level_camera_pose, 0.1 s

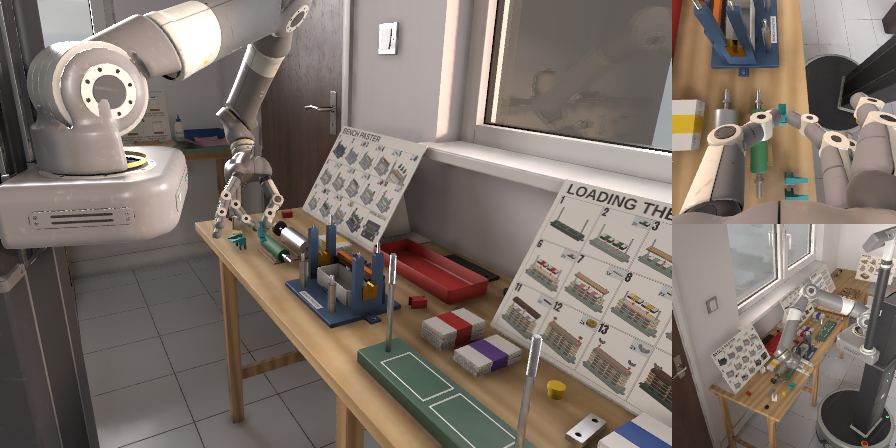R -175 358 1068, 26 78 -58, -91 -1 -42, 3, tips 0 -15 175, 30 95 176, 0 11 178, -30 94 177. Base. Camera 463, 0 32 95, 100 -2 0
R456590517526578442409499458003t500500500i500500500m500500500r500500500 B500500500

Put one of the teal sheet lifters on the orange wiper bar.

R457588522522584451406505466000t500505498m500491496
